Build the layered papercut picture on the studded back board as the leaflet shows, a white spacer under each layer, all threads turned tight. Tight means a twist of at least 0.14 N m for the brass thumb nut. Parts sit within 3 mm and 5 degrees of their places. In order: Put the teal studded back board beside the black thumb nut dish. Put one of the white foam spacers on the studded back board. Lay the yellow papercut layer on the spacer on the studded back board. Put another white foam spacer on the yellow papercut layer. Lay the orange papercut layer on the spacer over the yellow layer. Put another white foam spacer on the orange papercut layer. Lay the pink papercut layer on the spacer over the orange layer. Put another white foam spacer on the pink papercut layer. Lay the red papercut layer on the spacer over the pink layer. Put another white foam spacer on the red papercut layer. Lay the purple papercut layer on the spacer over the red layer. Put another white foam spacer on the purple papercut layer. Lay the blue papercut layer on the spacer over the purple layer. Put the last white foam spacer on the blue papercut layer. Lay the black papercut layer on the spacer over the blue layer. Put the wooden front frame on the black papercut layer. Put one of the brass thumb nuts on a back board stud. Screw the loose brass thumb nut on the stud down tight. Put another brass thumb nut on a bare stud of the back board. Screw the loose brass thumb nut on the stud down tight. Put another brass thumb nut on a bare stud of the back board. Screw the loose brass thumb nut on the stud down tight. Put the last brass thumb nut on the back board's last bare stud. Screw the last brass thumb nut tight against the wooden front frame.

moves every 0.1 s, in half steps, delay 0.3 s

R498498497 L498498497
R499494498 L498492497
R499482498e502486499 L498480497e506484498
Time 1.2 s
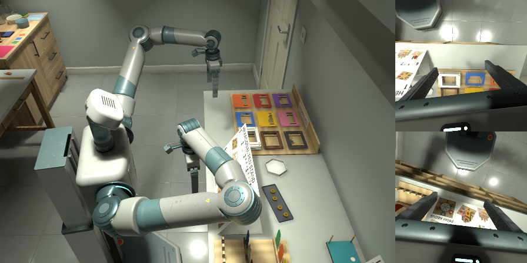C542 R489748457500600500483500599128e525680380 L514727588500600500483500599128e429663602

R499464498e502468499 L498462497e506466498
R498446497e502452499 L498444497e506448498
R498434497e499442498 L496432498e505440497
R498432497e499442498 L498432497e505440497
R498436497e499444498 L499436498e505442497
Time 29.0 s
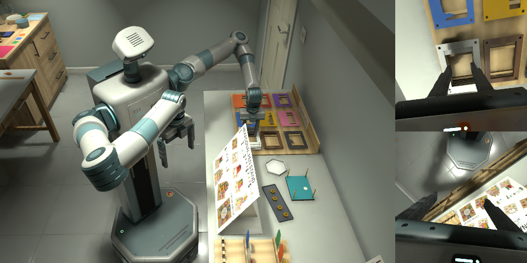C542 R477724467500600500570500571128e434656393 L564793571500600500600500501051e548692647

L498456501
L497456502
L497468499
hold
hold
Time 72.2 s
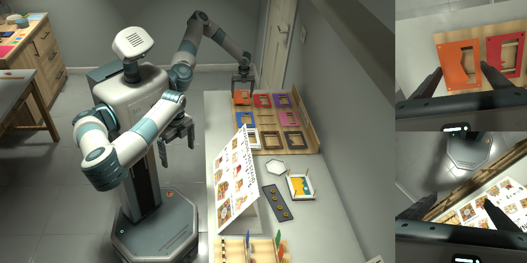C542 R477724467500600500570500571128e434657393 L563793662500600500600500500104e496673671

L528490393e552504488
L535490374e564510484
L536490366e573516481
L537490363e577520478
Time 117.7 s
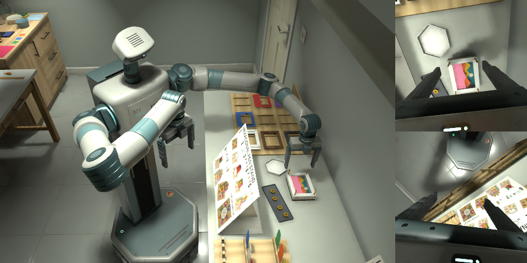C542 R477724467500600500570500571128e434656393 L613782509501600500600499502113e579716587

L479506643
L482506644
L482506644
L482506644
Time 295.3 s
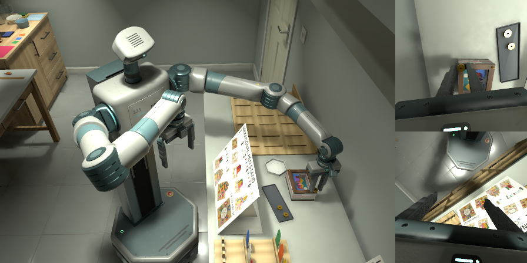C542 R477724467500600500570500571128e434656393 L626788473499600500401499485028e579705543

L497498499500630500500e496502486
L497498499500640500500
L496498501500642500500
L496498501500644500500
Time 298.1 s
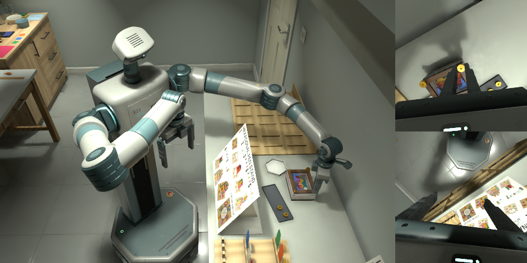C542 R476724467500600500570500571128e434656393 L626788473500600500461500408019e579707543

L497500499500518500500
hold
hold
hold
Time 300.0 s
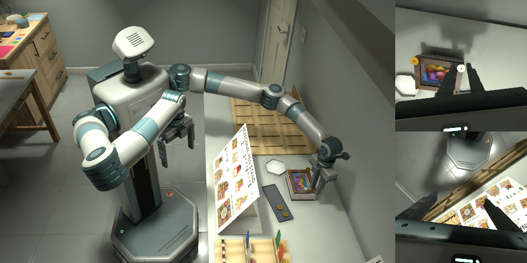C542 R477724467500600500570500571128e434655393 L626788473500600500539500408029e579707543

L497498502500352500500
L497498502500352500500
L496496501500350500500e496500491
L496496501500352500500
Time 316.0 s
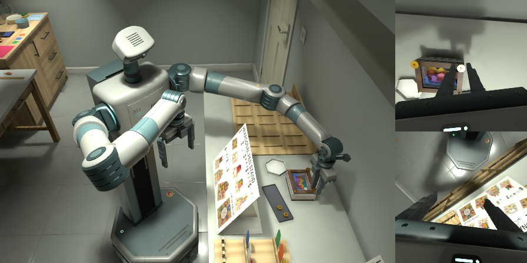C542 R477724467500600500570500571128e434655393 L626788472499600500531500405029e579707542

L497496499502364499500
L498496501502364499500
L496496501500364500500
L496498501500364500500
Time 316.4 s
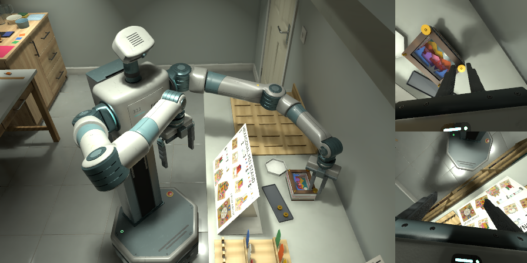C542 R477724467500600500570500571128e434655393 L626788473500600500593500464029e579706543

L496498501500364500500e496500491
L496498501500364500500
L498496501500364500500
L497496499500364500500
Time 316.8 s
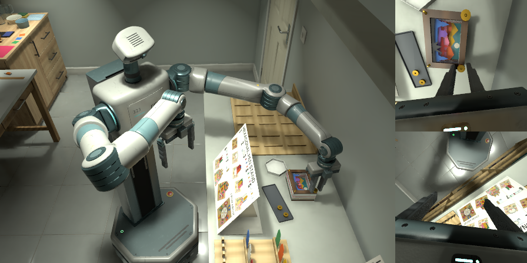C542 R477724467500600500570500571128e434655393 L626788472500600500592500540029e579707543

L497496502500362500500e498502489
L496498501500362500500
L497498502500364500500
L497498499500364500500e495502489
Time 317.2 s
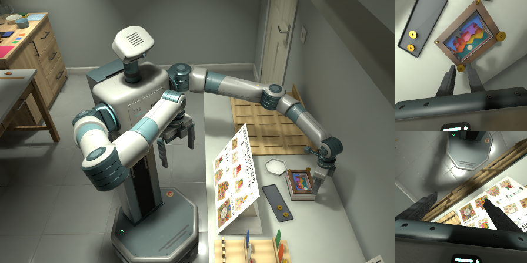C542 R477724467500600500570500571128e434655393 L626788472500600500545500589029e579707543

L497496499500372500500
L497496499500408500500
L496496501500450500500
hold
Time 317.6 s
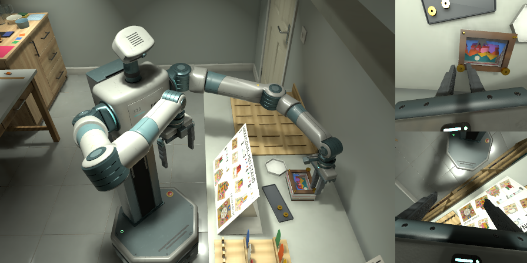C542 R477724467500600500570500571128e435655393 L626788472500600500460500592029e579707542

hold
hold
hold
L498498501499500498471
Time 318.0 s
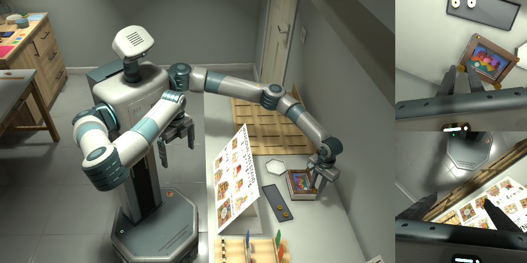C542 R477724467500600500570500571128e435655393 L626788472499600500441500581029e579707542

hold
hold
hold
L497500502500500500500
L497506502
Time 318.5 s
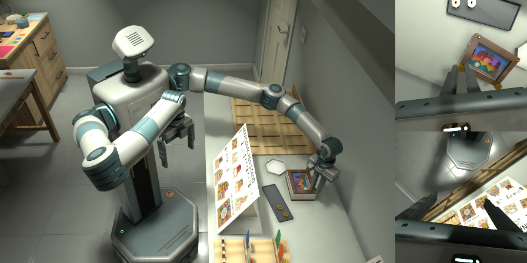C542 R477724466500600500570500571128e435655393 L626788472500600500441500581019e579707543

L497510502500522500500
L497510502500564500500
L497510502500602500500e497508488
L497510502502624499500e496504491
L497510502502632499500e498504487
L497510502502634499500e498506487
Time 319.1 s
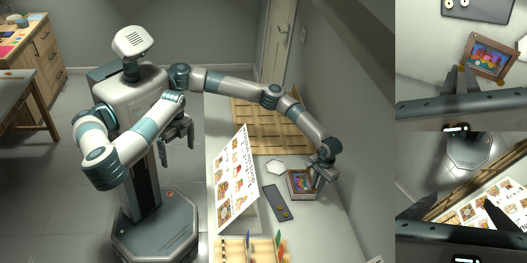C542 R476724467500600500570500571128e435655393 L626788472500600499465500594019e579707543

L497510502500634500500e498510489
L497510502500634500500e498510489
L497510502500634500500e498508489
L497510502502634499500e498508487
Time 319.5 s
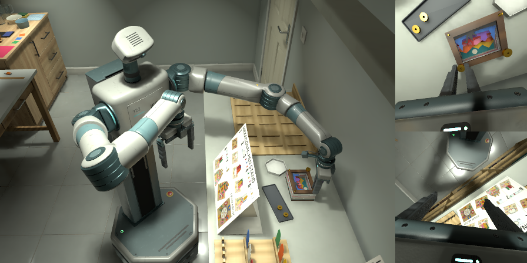C542 R476724467500600500570500571128e434656393 L626788472500600500538500592019e579707542

L497510502502634499500e498508487
L497510502502634499500e496510491
L497510502500636500500e497508492
L497510502500636500500e497508492
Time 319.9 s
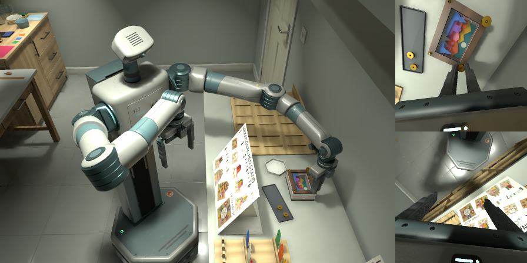C542 R476724467500600500570500571128e434655393 L626788472500600500587500549019e579707542

L497510502500634500500e498508489
L496510501500634500500e496510491
L496510501500634500500e496510491
L496510501500634500500e498508487
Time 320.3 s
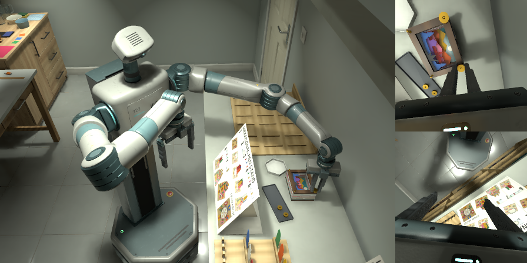C542 R476724467500600500570500571128e434655393 L626788472500600500594500465019e579707542

L496510501500634500500e498506487
L497510502500634500500
L497510502500636500500
L497510502500636500500
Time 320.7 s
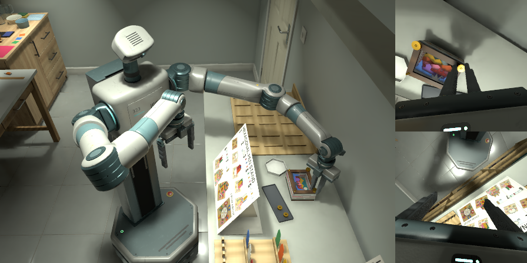C542 R476724467500600500570500571128e435655393 L626788472500600500544500410019e579707542

L497510502500612500500
L497510502500570500500
hold
hold
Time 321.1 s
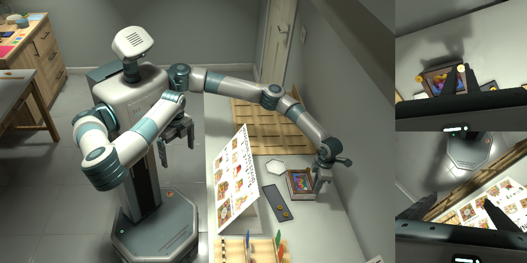C542 R476724466500600500570500571128e434655393 L626788472500600500478500402019e579707542

hold
hold
L497508502499510498500
L497506502498516497500
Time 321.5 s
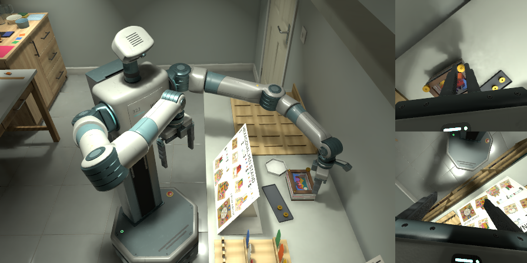C542 R476724467500600500570500571128e434655393 L626788472500600500458500409019e579708542

L497504502495522496500
L497504502495522496500e503496512
L496502501496518498500
hold
hold
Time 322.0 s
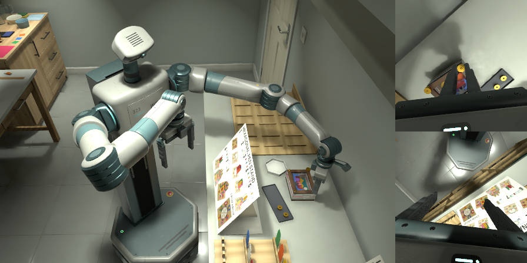C542 R476724466500600500570500571128e434655393 L626788472501600498451499413019e579707545

hold
L497502502499504498500
L497502502499508498500
hold
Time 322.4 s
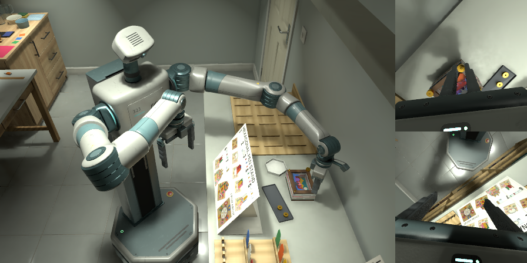C542 R477724467500600500570500571128e434655393 L626788472502600497446499416019e580706546

hold
hold
hold
L497500502504502502500
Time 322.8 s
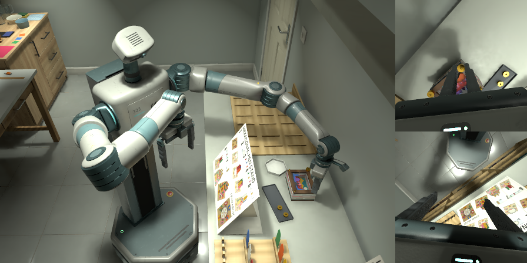C542 R476724467500600500570500571128e434655393 L626788472502600496443498418019e580706546

L497498502508502504510
L497496502508502504508
L496496501505500504510
hold
L496492501
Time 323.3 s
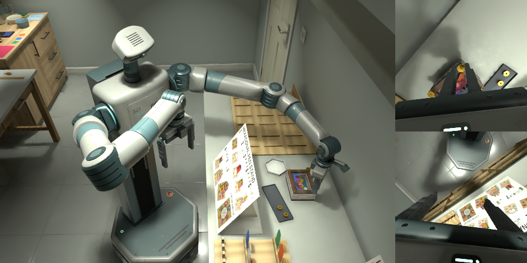C542 R477724466500600500570500571128e434655393 L626788473500600499443500418027e579706544

L492476498
L485462495500492500500
L473462491500462500500
L459472489500426500500
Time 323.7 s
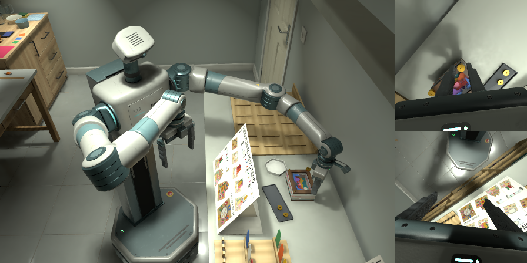C542 R477724467500600500570500571128e435655393 L626787473499600500443500418031e579706543

L447486485500398500500
L436496480500386500500e501498502
L431502478500380500500e500500500
L430504477500380500500e499498496
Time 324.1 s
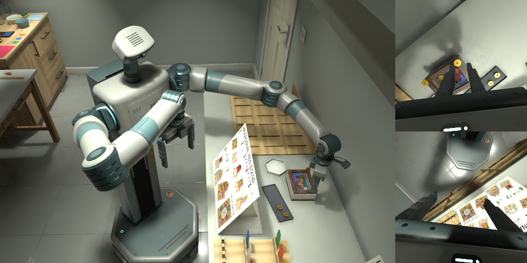C542 R477724467500600500570500571128e434655393 L621782471500600500472500404031e580704545

L431504478500378500500
L433508482501378502500
L432510480501378502500
L428516478501380502500e495514484
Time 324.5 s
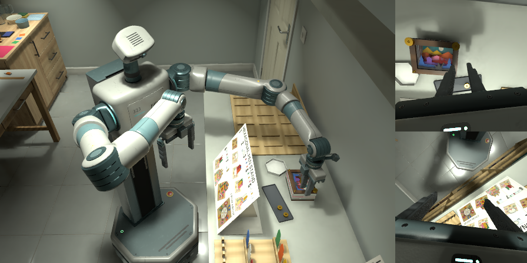C542 R477724466500600500570500571128e434655393 L611783467500600500532500405031e580703546

L427522476500380500500e495514484
L427528476500380500500e493516483
L431534478500382500500e492522481
L439536480498388501500e492526481
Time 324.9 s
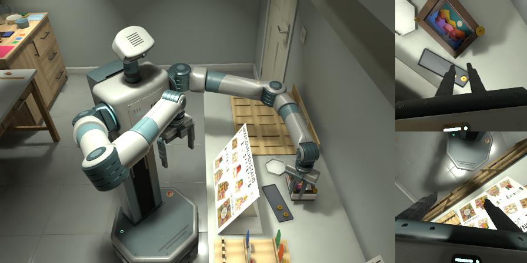C542 R477724466500600500570500571128e434655393 L599786463500600500589500455031e580705545

L451540484498410501500
L465544490500446500500
L477538494500476500500
L486526497
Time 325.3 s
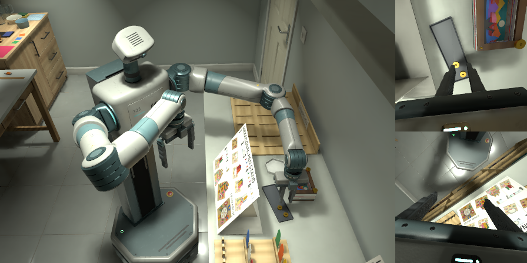C542 R476724466500600500570500571128e434655393 L589792460500600500598500517031e579709543

hold
hold
hold
L499506503
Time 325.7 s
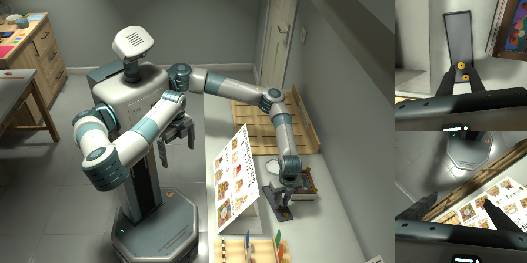C542 R477724466500600500570500571128e434655393 L586798459500600500596500528031e578712542

L501514504
L501520504
L498520504
L497514502
hold
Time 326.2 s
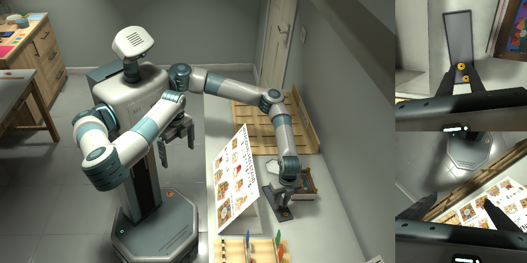C542 R476724466500600500570500571128e434655393 L586800459500600500596500528031e578713542

hold
hold
L498498501500500500486
hold
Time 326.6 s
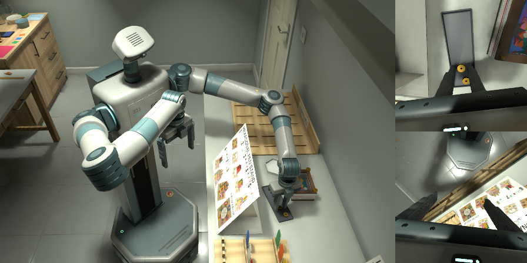C542 R476724466500600500570500571128e434655393 L586802460500600500596500528031e578714542

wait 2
L498490501500500500497
L498474501
L498460501
L497454499
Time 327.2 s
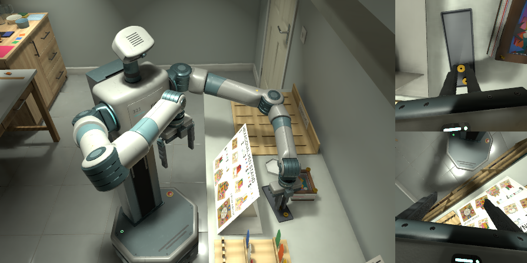C542 R476724466500600500570500571128e434655393 L586802460500600500596500528020e578714542

L498462501
L498476501
hold
hold
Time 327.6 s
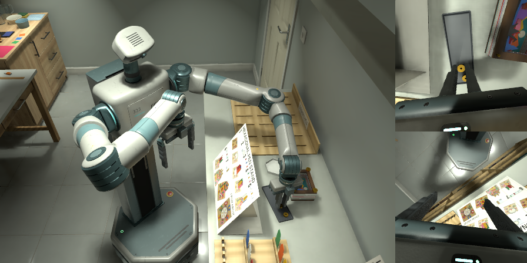C542 R476724466500600500570500571128e434655393 L586796460500600500596500528020e578711543

hold
hold
hold
L502488506500482500500e501492497
L507480510500460500500e502490503
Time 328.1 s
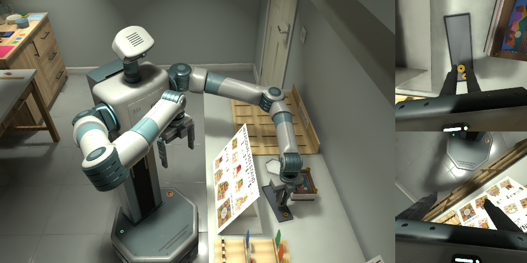C542 R477724466500600500570500571128e434655393 L586794460500600500596500528020e578711543

L515466519500428500500e505482516
L519458526500404500500e507482522
L524454530500386500500e508480526
L525454531500378500500
L525460531500374500500
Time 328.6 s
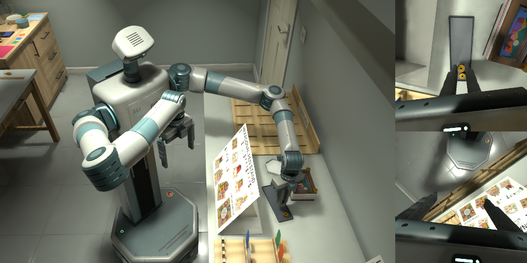C542 R476724466500600500570500571128e435655393 L587792461500600500589500545020e579709544

L525466531500374500500
L527474530500374500500e504492521
L525482531500374500500e504494517
L524488530500372500500e503496515
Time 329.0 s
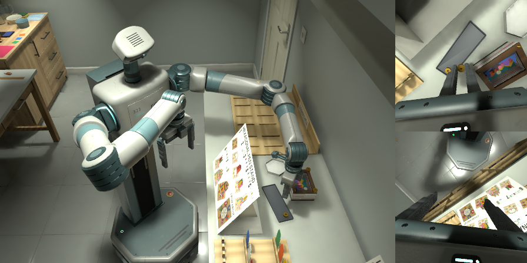C542 R476724467500600500570500571128e434655393 L592785466500600500542500591020e580706550

L524494530500374500500e502502518
L524498530500382500500e502504521
L528502532500388500500e502504521
L525502531500390500500
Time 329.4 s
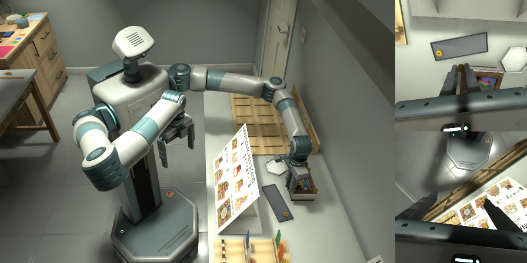C542 R477724466500600500570500571128e434655393 L597782471500600500470500595020e581704554

L522504526500392500500
L516506521500406500500
L511504517500426500500
L507502510499456498500
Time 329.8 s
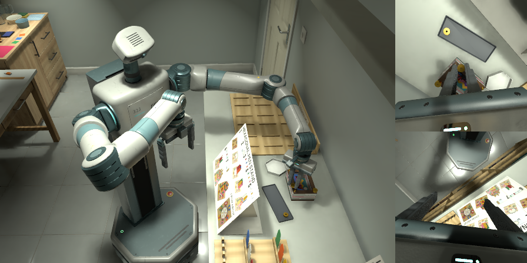C542 R477724467500600500570500571128e434655393 L602782476500600500413500549020e582705559

hold
hold
L497496499500498500500
hold
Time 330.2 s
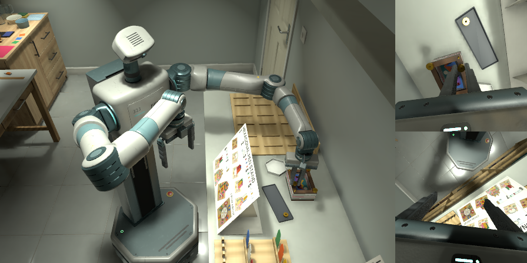C542 R477724467500600500570500571128e434655393 L604783479499600500401499513020e582706561

hold
L496498498
L496498493
L495498489
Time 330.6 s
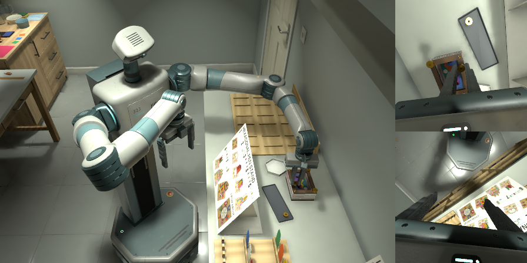C542 R477724467500600500570500571128e434655393 L604783479500600500400500510020e582706561

L496496486
L496496486
L497496485
L496498486
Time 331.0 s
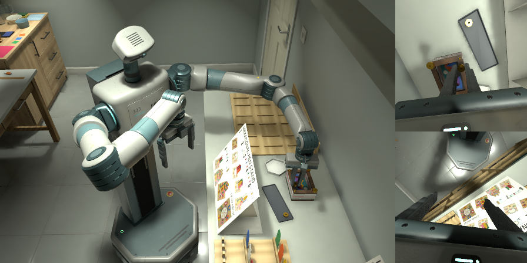C542 R477724467500600500570500571128e434655393 L604783477500600500400500510020e582706559

L496498486
L496500486
L496500486
L497500488
